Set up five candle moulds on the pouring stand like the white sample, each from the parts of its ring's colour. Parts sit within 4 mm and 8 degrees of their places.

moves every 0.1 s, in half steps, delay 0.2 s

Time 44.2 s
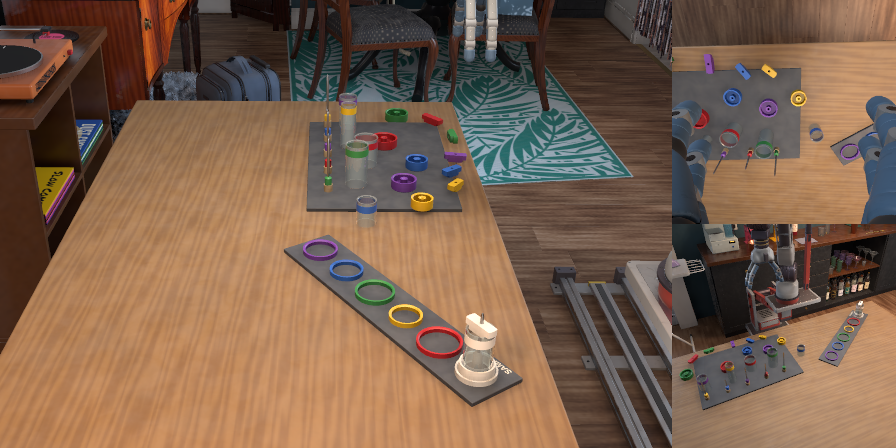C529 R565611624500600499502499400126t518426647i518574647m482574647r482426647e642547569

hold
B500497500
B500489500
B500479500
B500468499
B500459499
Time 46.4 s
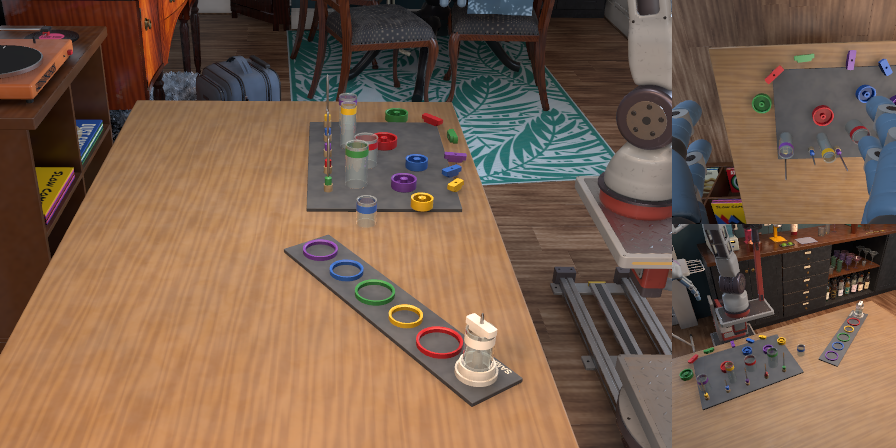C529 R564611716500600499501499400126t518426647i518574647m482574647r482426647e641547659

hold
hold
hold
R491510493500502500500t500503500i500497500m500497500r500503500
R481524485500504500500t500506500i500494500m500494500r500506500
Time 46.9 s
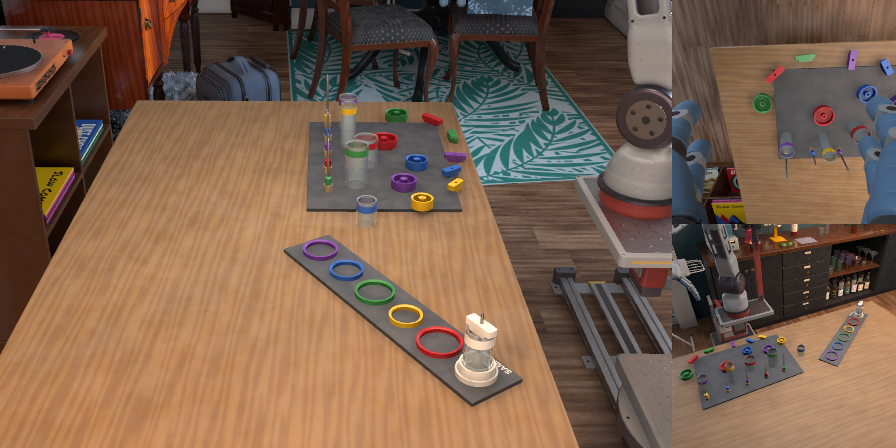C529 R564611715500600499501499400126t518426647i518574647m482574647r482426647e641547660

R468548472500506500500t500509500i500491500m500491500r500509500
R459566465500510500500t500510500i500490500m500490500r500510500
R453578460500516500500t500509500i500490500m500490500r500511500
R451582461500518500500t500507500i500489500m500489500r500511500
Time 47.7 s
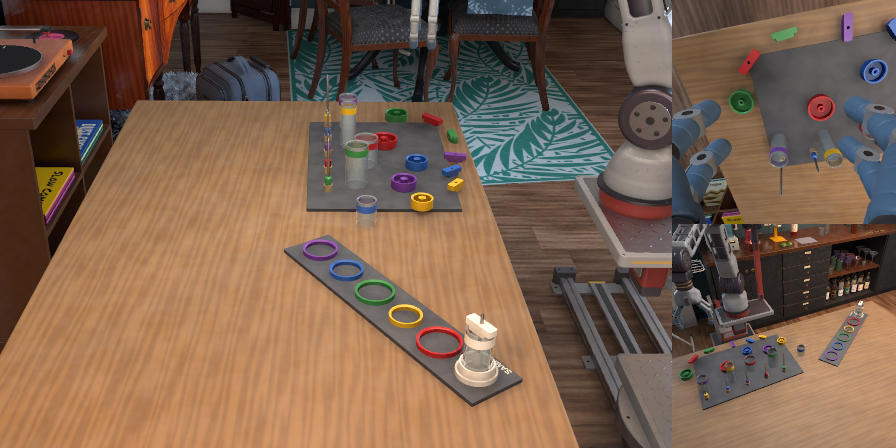C529 R550634704501600499485500401095t518443647i518554647m482554647r482446647e631550661

R456586462500522500500i500500499m500500499r500500499
R457586464499520502500i500488499m500488499r500513499
R459586465500516503500t500498500i500499500m500499500r500501500
R459584468502514501500t500501499i500499500m500499500r500500501
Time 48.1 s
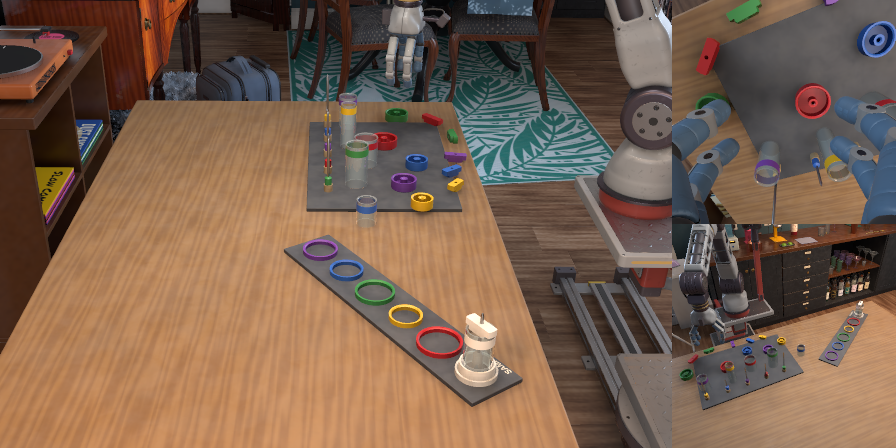C529 R540653695501600500469500405081t518451647i518548647m482548647r482452647e621554662

R467574474500512500500t500503500i500498500m500498500r500501500
R478562483499508502500i500501500m500501500r500498500
R489544491499504502500t500502500
R497528498
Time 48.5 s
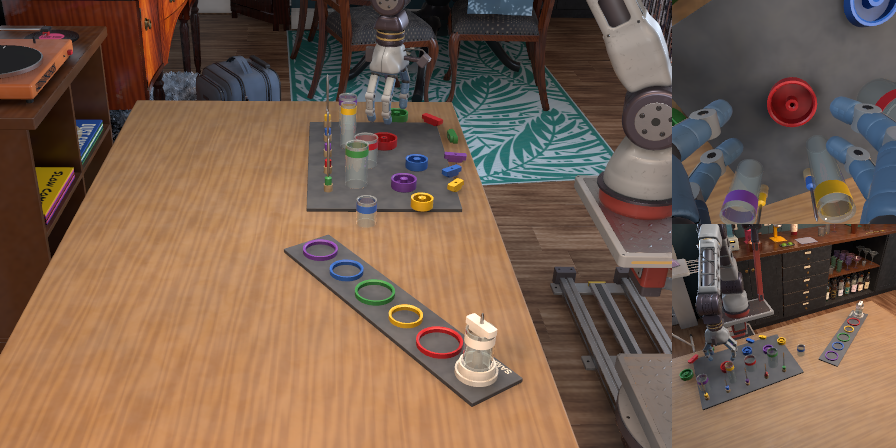C529 R532673688501600500458500409074t518453647i518543646m482543646r482456647e607561663

R501512498r500499500
Ri500501500m500501500
hold
hold
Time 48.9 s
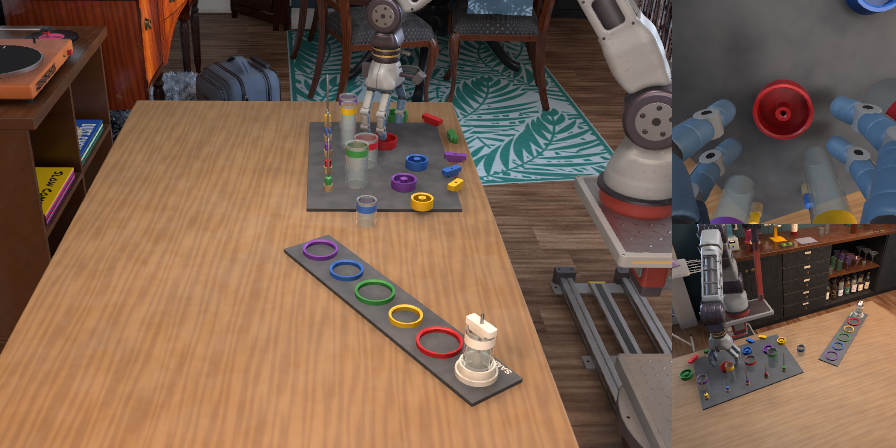C529 R531678687500600500457500410075t518454647i518545647m482545647r482454647e605562663

R503514500t500502500i500498500m500498500r500501500
R504530501t500505500i500495500m500495500r500504500
R503532500t500505500
R502522501t500505500i500495500m500495500r500505500
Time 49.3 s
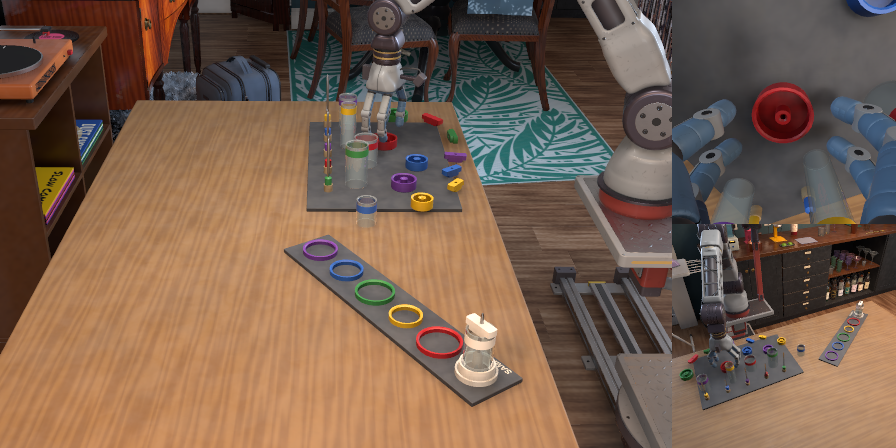C529 R531680687500600500457500410074t518455647i518545647m482545647r482455647e605562663

R500514500t500505500i500495500m500495500r500505500
Rt500505500i500495500m500495500r500505500
Rt500505500i500495500m500495500r500505500
Rt500505500i500495500m500495500r500505500
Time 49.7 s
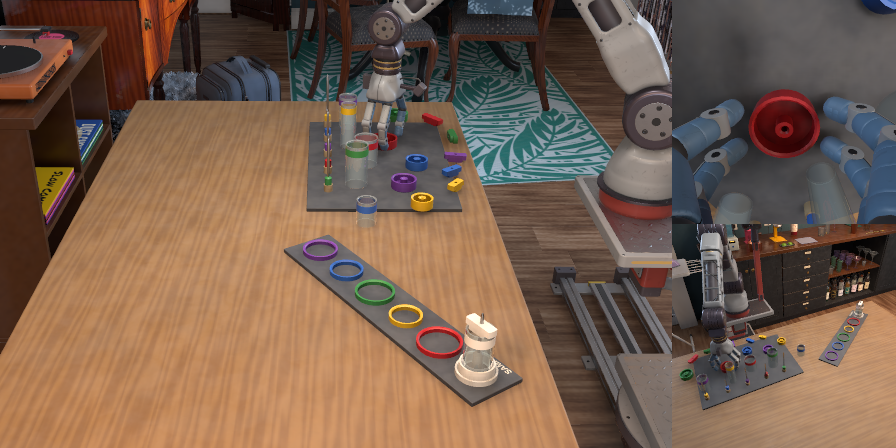C529 R531684687500600500457500410059t518463647i518538647m482538647r482461647e603564664

Rt500505500i500495500m500495500r500505500
Rt500505500i500495500m500495500r500505500
Rt500505500i500495500m500495500r500505500
Rt500505500i500495500m500495500r500506500
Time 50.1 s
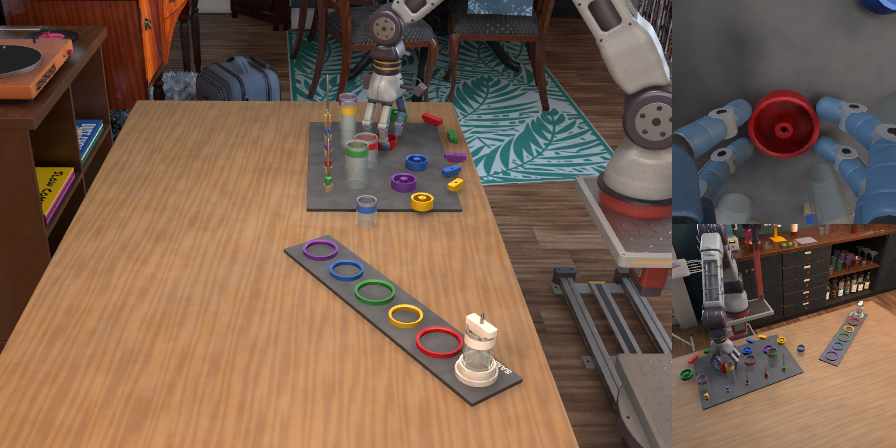C529 R531684687500600500457500410049t518468647i518533647m482533647r482466647e603564664

Rt500499500i500499500m500499500r500506500
Rt500499500r500502500
Rt500506498i500493498m500493498r500506498
Rt500511497i500486496m500486496r500513496
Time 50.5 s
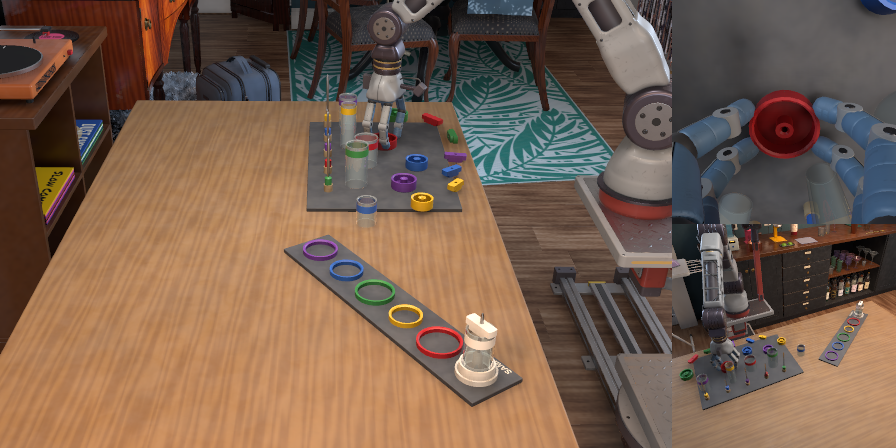C529 R531684687500600500457500410046t518469647i518531647m482531647r482470647e603564664

Rt500514497i500481495m500481495r500518495
hold
Rt500512497
R500496500
R500482500
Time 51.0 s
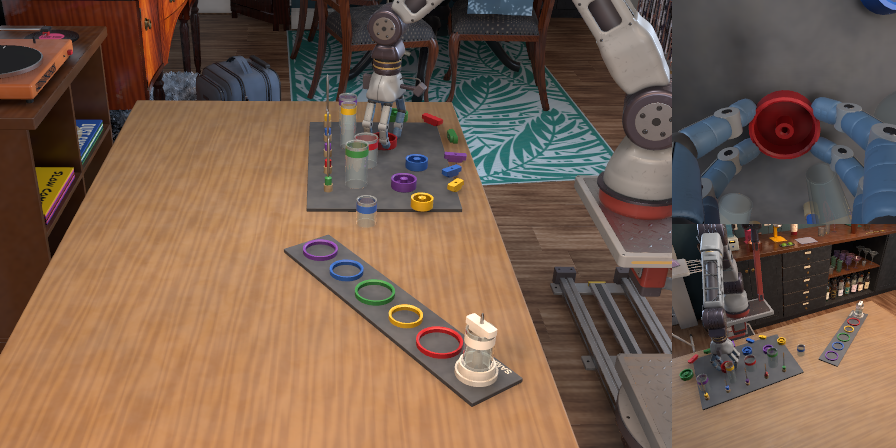C529 R531684687500600500457500410042t519471646i518529646m482530646r482472646e603564664

R501464498
R501440493
R502422481
R504426450
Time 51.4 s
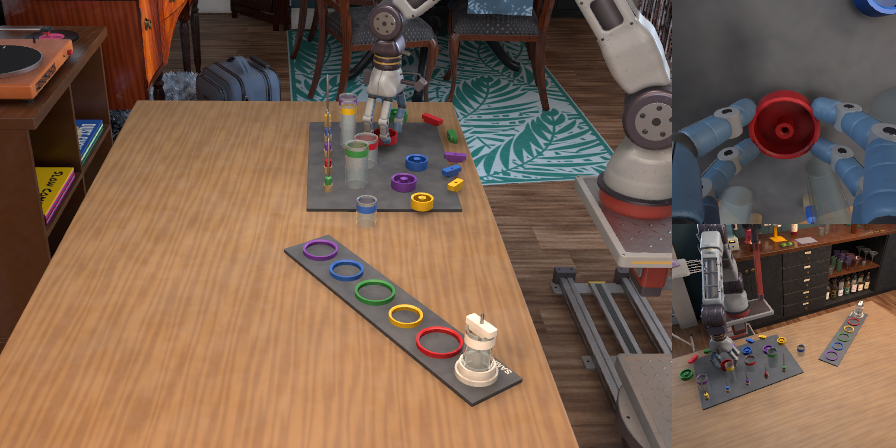C529 R532679687500600500457500410042t519471646i518529646m482530646r482472646e607561662

R505446420
R506466400
R506478395
R506486393
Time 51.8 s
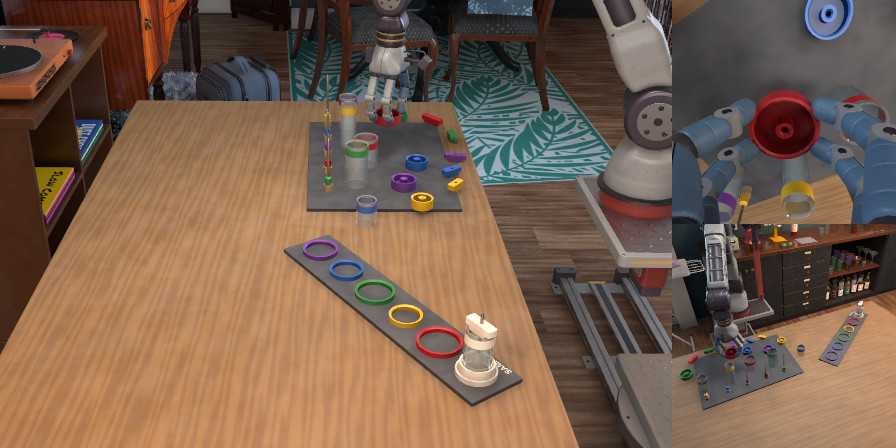C529 R532665674500600500457500410042t519471646i518529646m482530646r482472646e614556654

R506490393
R507494391
R507496391
R507498391
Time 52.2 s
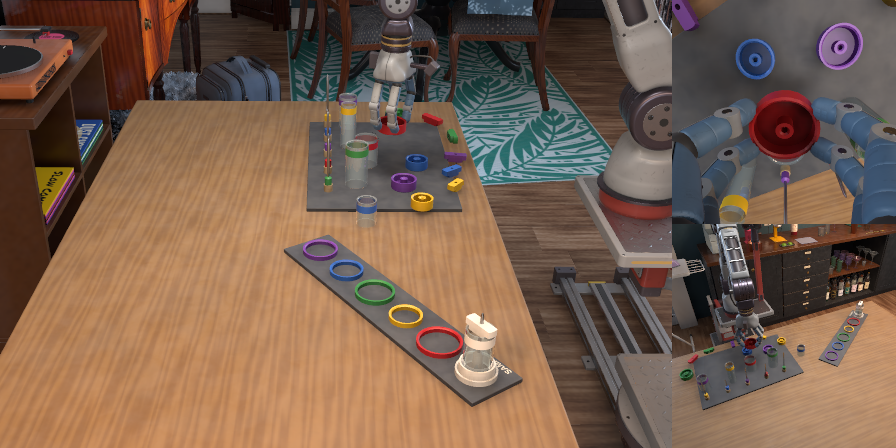C529 R533662654500600500457500410042t519471646i518529646m482530646r482472646e617554648

R507500391
R507502391499500502500
R506504393
R506504393
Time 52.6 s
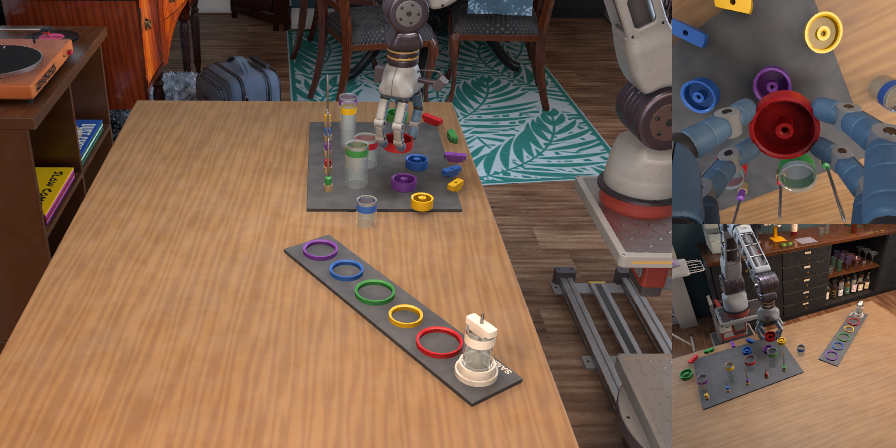C529 R535662627500600501457501410042t519471646i518529646m482530646r482472646e618554637

R506504393
R507504391
R507506391
R506508393
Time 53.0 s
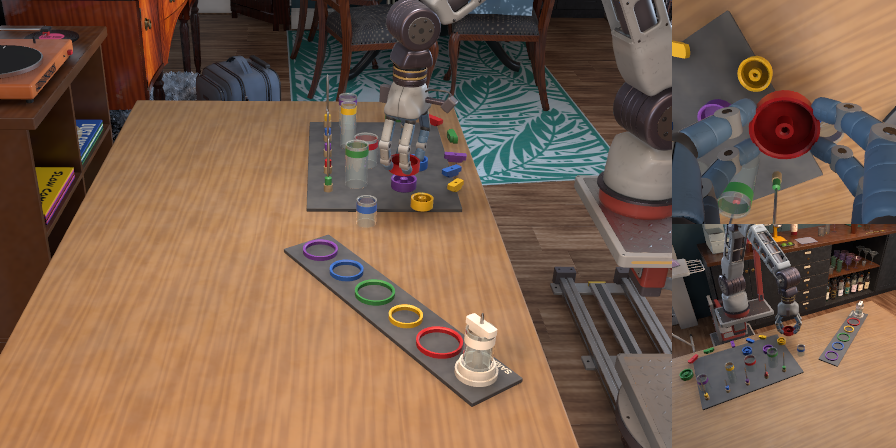C529 R537662606500600501457500410042t519471646i518529646m482530646r482472646e617555631

R506508393
R507508391
R507508391
R506510393
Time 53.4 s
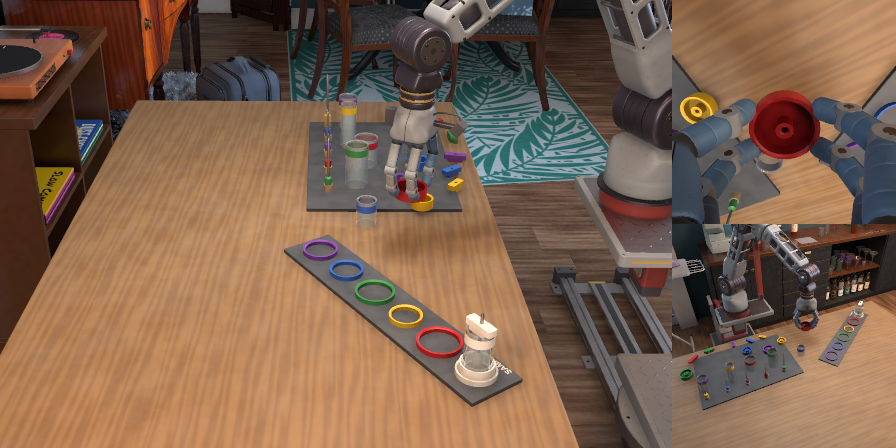C529 R538664582500600501457501410042t519471646i518529646m482530646r482472646e614558620

R506510393
R508512394
R509512392
R507512391
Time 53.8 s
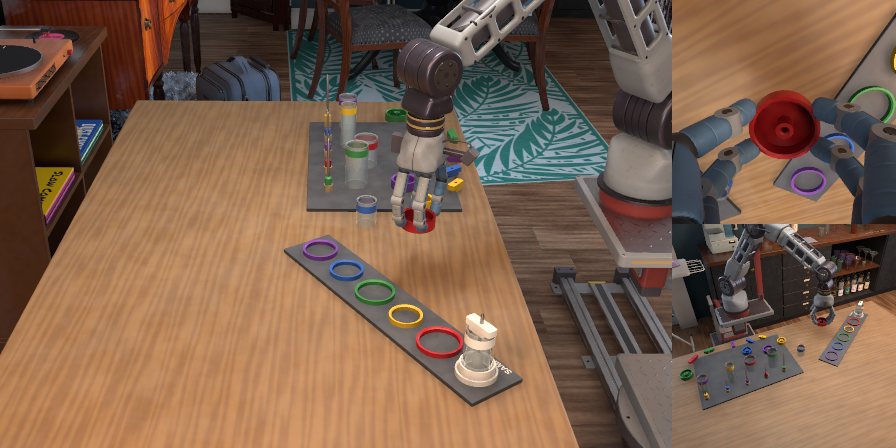C529 R540666559500600501457501410042t519471646i518529646m482530646r482472646e610564608

R506514393497500500500
R506516393
R506516393
R508520394
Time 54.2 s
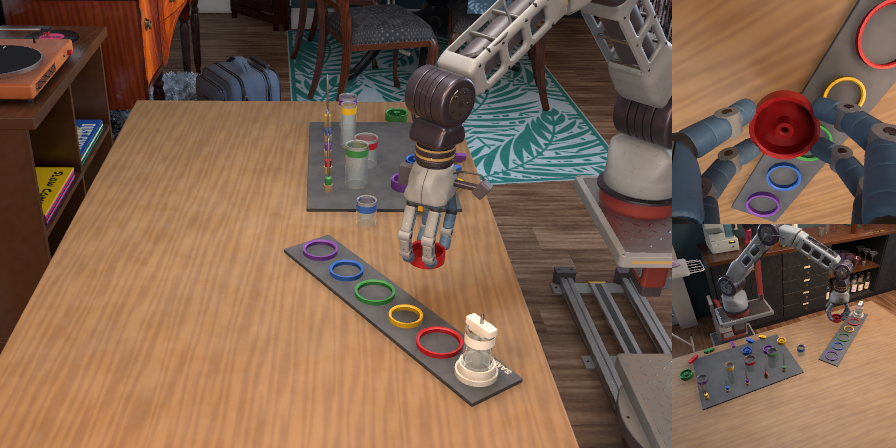C529 R541669535500600501457500410042t519471646i518529646m482530646r482472646e607573595

R507524401
R506530418
R503534441
R501532467
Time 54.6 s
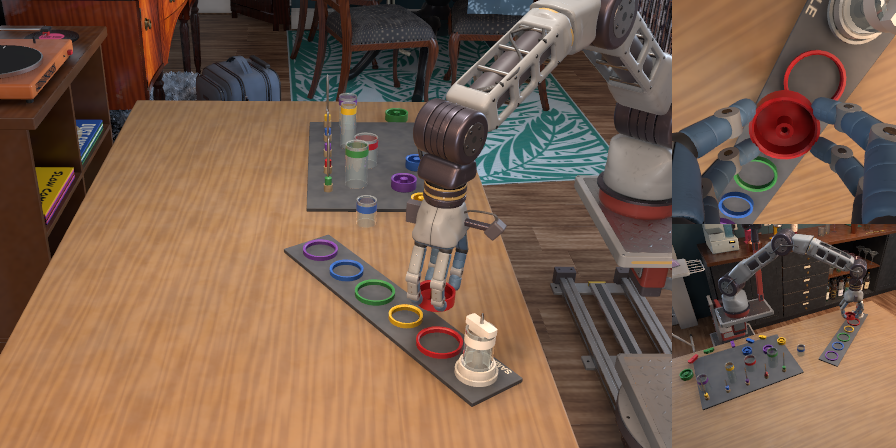C529 R543674510500600500457500410042t519471646i518529646m482530646r482472646e604590578

R500526490
R500514500
R499504502
hold
